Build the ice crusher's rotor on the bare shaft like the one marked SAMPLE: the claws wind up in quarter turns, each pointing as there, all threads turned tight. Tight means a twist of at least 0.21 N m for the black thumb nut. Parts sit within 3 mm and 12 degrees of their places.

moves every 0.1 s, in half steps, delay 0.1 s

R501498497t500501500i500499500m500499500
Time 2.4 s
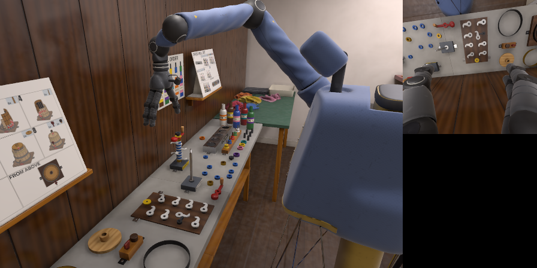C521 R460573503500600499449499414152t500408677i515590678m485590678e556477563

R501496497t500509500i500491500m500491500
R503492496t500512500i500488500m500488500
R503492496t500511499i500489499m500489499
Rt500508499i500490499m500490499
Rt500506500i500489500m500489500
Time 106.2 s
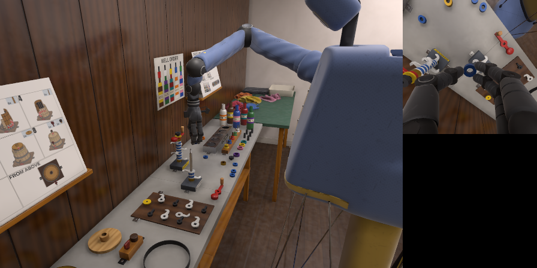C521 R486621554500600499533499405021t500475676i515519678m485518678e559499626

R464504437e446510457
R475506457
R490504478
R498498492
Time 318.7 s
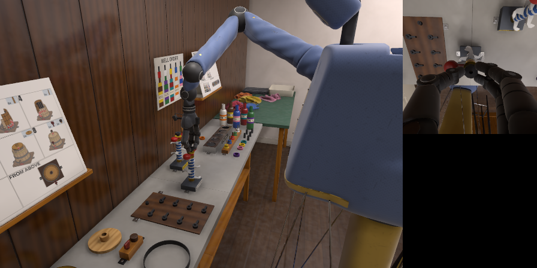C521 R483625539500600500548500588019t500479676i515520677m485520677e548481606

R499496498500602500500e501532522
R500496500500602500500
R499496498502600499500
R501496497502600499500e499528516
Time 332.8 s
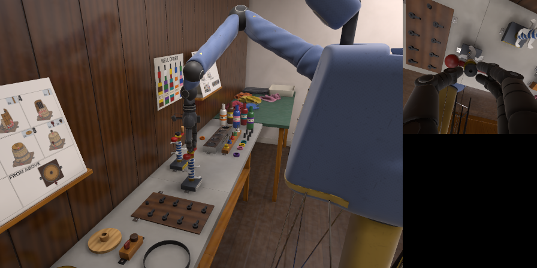C521 R483624539500600500501500600027t500474677i515524678m485524678e548479605

R502506499500400500500
R503508496500400500500t500502500i500499500m500497500
R503506496500428500500t500505500i500495500m500494500
R501500497500468500500t500505500m500499500
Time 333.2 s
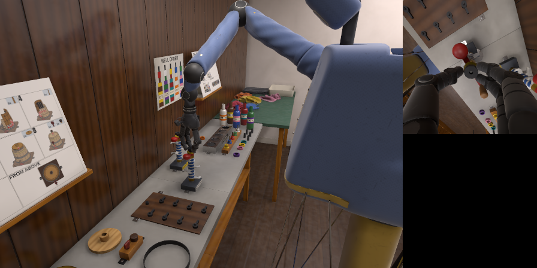C521 R483626539500600500435500576026t500475677i515523678m485524679e548474601

Rt500501500i500499500
Rt500506497i500496498m500493497
Rt500514494i500490496m500487495
Rt500517493i500488496m500485495
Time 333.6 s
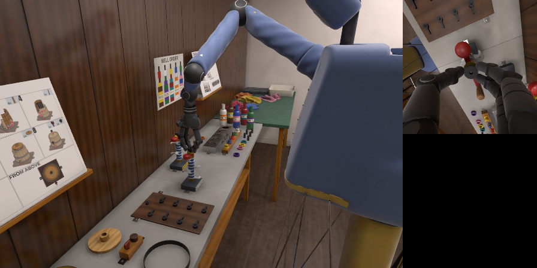C521 R483626539500600500430500572022t500477676i515522678m485522678e548474600

hold
hold
R501496497500508500500
R501496497500522500500
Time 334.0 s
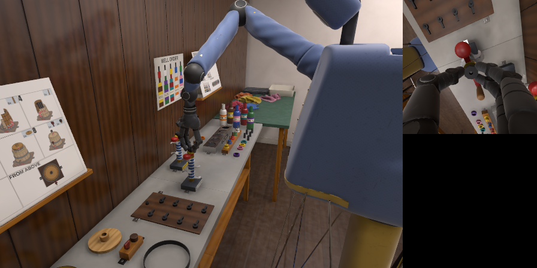C521 R483626539500600500431500572020t500478676i515520677m485522678e548474600

R501496497500532500500e498508505
R504496498500534500500
R504496498500534500500
R504496498500534500500
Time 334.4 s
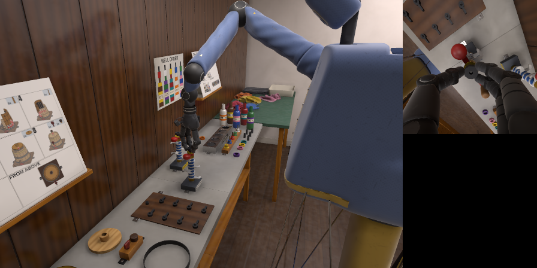C521 R483626539500600500448500586020t500478676i515520677m485521678e548475601

R504496498502534499500t500518493i500487496m500484495
R505496497502534499500t500520492i500486495m500483494
R505496497500524500500t500522491i500485494m500482494
Rm500482493
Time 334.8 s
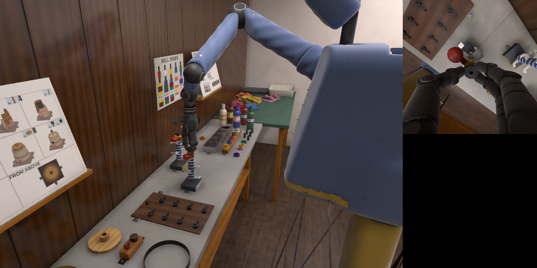C521 R483626539500600500470500595019t500479676i515520678m485521678e547477603

Ri500484494
hold
hold
R504496498500514500500
R504496498500528500500
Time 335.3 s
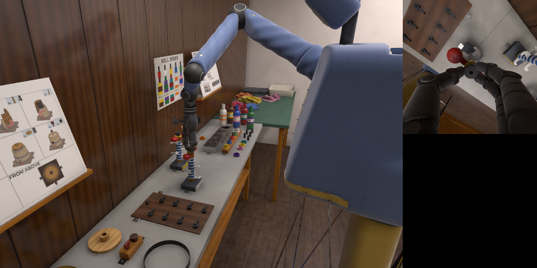C521 R483626539499600500473500596019t500479676i515520678m485520678e548477604

R504496498502534499500
R505496497501534497500
R505496497499534498500e501510506
R505496497500534500500
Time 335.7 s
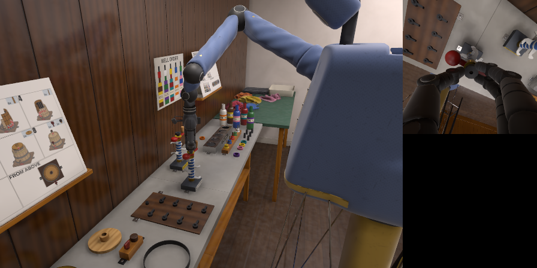C521 R483626539500600500496500600019t500479676i515520678m485520678e547479605

R505496497500534500500
R505496497500530500500
R505496497500520500500
hold
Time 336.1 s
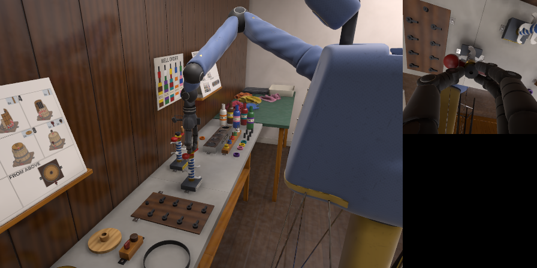C521 R483626539499600500519500598019t500479676i515520678m485520678e548481606

hold
R505496496500514500500
R505496496500526500500
R505496496499532498500
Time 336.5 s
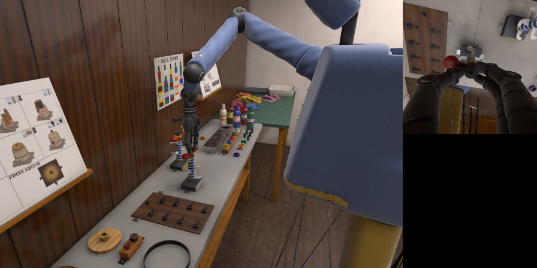C521 R483626539499600500527500596019t500479676i515520678m485520678e548482606

R505496496499534498500
R505496496502534499500
R505496496502534499500
R505496496500534500500e497512504
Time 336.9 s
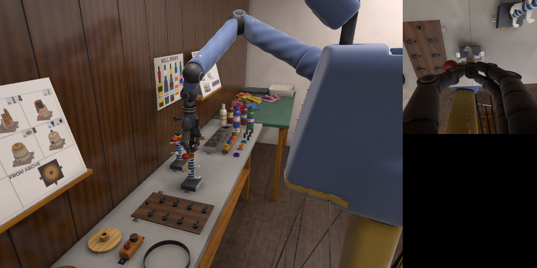C521 R483626539500600500549500587019t500479676i515520678m485520678e547484608

R505496496500532500500
R505496496500520500500
Rm500484494
hold
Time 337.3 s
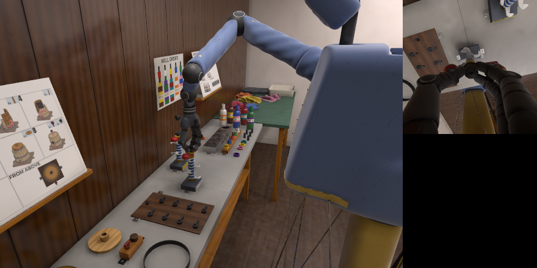C521 R483626539500600500564500577019t500479676i515520678m485520678e547485608

hold
R504496494500514500500
R504496494500528500500
R504496494500532500500
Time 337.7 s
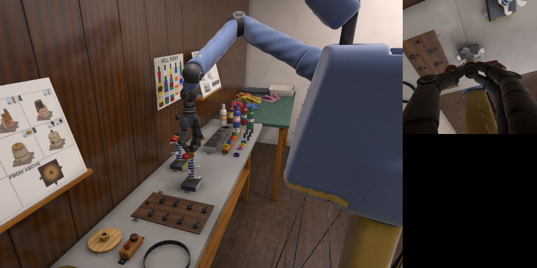C521 R483626539500600500569500572019t500479676i515520678m485520678e547486609

R504496494500532500500
R504496494500534500500
R504496494500534500500e501510506
R504496494500534500500
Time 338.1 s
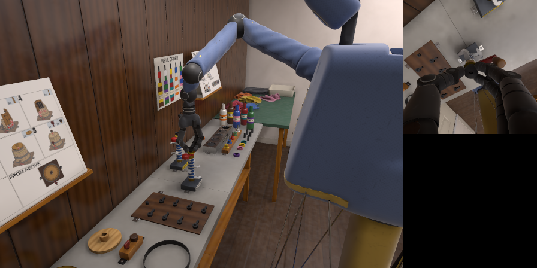C521 R483626539500600500584500554019t500479676i515520678m485520678e547488610

R504496494500532500500
R504496494500520500500
hold
hold
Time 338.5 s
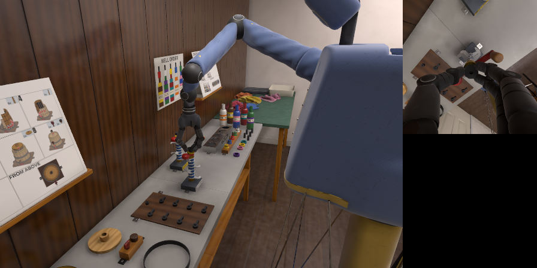C521 R482626540500600501593500538019t500479676i515520678m485520678e547489611

R503496492499514498500
R503496492499528498500
R501496493500532500500
R501496493500534500500
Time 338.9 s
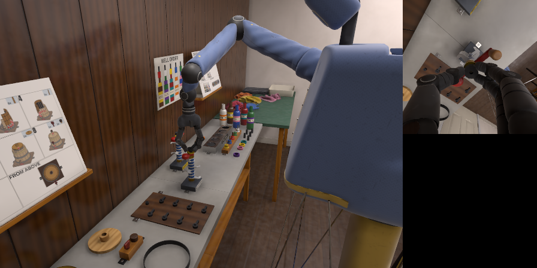C521 R482626540500600500597500526019t500479676i515520678m485520678e547490611

R503496492498534501500e502510508
R501496493498534501500
R501496493500534500500
R501496493500532500500
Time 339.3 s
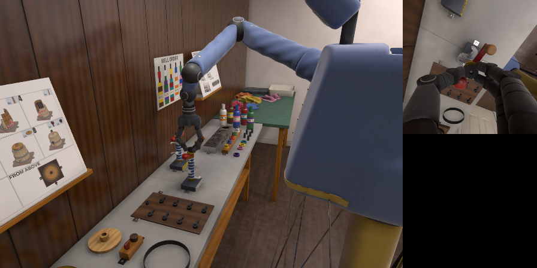C521 R482626540500600500600500502019t500479676i515520678m485520678e547492612

R501496493500520500500
hold
hold
R501496493500514500500
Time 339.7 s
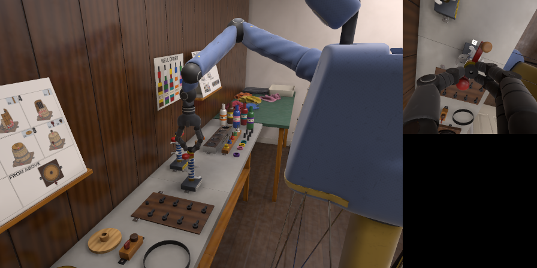C521 R482626540500600500599500490019t500479676i515520678m485520678e547493613

R501496493500526500500
R501496493500532500500
R501496493501534502500
R501496493501534502500
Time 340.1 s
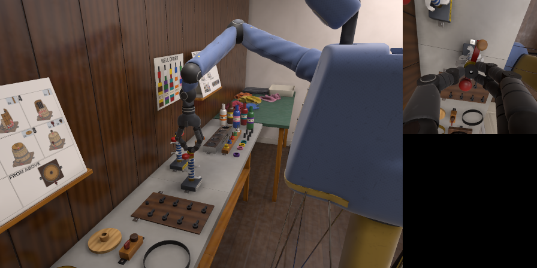C521 R482626540500600500596500472019t500479676i515520678m485520678e547495614

R499496494498534501500e503508505
R499496494498534501500
R498494492500532500500
R498496492500520500500
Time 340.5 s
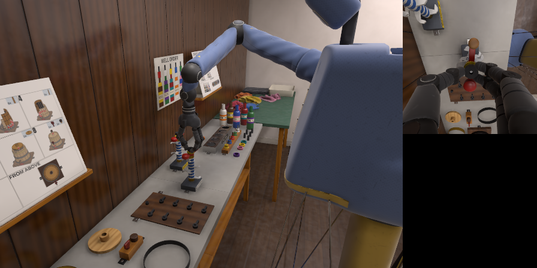C521 R482626540500600500587500450018t500479676i515520677m485520678e547496615

hold
Ri500483493m500485495
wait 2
R498494492501516502500
R499494494501528502500
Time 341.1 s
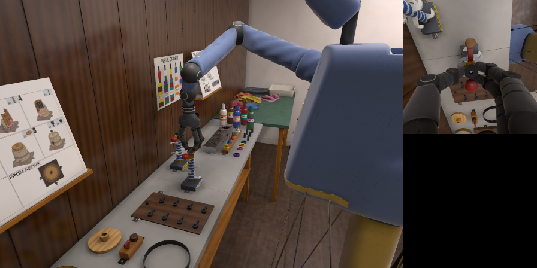C521 R482626540500600500583500445018t500479676i515520677m485520678e547497615

R499496494500534500500
R499496494500534500500
R497494495500534500500
R497494495499534503500
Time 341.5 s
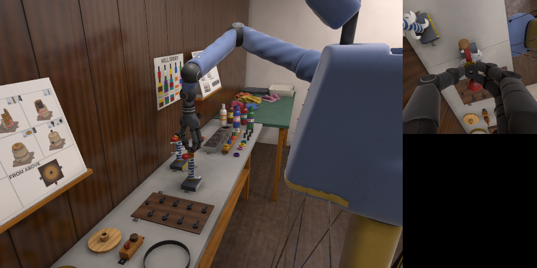C521 R482626540501600500570500428018t500479676i515520677m485520678e547499616

R497496495499536503500
R497496495500534500500e500510504
R497494493500522500500
hold
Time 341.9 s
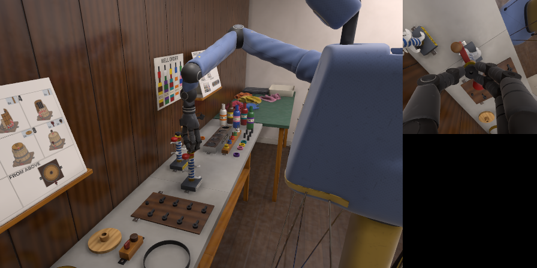C521 R483626541500600500551500414018t500479676i515519677m485520678e547501617

hold
R497496495500516500500
R497496495500528500500
R497494495501534502500
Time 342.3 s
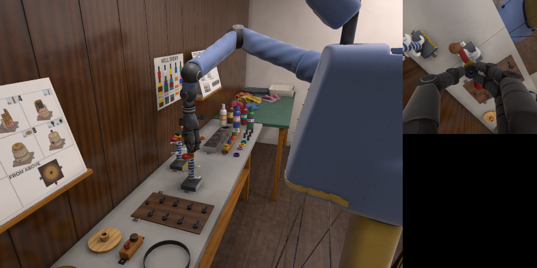C521 R483626540500600500545500411017t500479676i515519677m485519678e547501617

R497494495501536502500
R496496495500536500500e503508505
R496496495500536500500
R496494495501536502500
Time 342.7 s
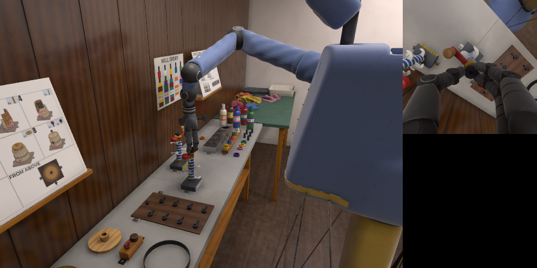C521 R483626541501600500523500403017t500479676i515519677m485519678e547503618

R496496495501534502500e503492501
R496496495498524501500
hold
hold
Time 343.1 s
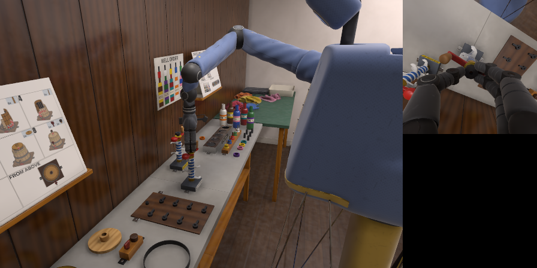C521 R483626541501600500502500400017t500479676i515519677m485520678e548502617

R494496496501514502500
R496494495501526502500e500502500
R494494496501532502500
R494496496500534500500
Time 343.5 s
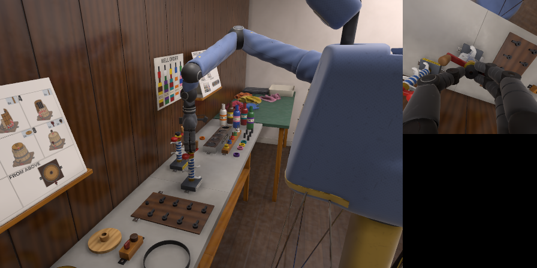C521 R483626541500600500494500400017t500479676i515518677m485520678e548502618

R494496496500534500500i500486494
R494496496501532502500
R494496496501522502500
hold
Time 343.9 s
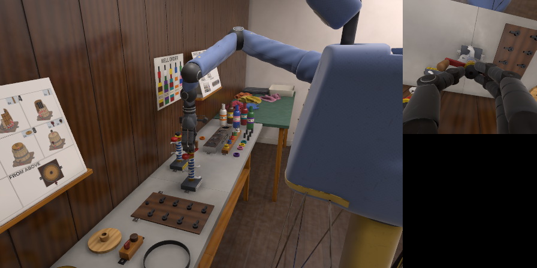C521 R483626541501600500474500404018t500479676i515518677m485520678e548503618

hold
R495496498501502502500
R496496497501500502500
R501496497500498500500
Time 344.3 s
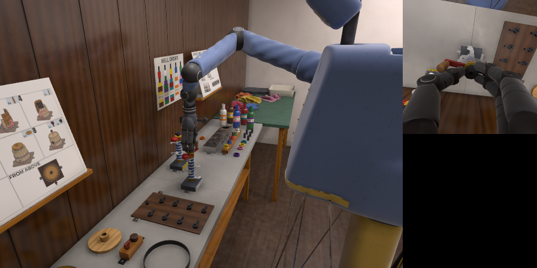C521 R483626541500600500471500404018t500479676i515518677m485520678e548504618

R503496496500496500500t500516493i500489496m500488496
Rt500506498i500496499m500496499
Rt500499500i500501500m500501500
Rt500498500i500502500m500502500
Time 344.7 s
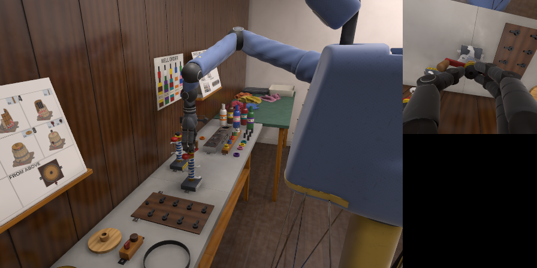C521 R484626541500600500475500403019t500478676i515519677m485521678e548503619

Rt500497500i500504500m500503500
Rt500497500i500504500m500503500
hold
hold
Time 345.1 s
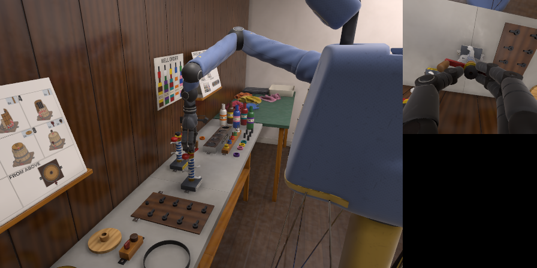C521 R484626540500600500474500403026t500475676i515522677m485524679e548503619

R501496497500494500500m500501500
R501492497500466504500t500499500i500502501e511486504
R502488499502436508500
R502486499500422509500
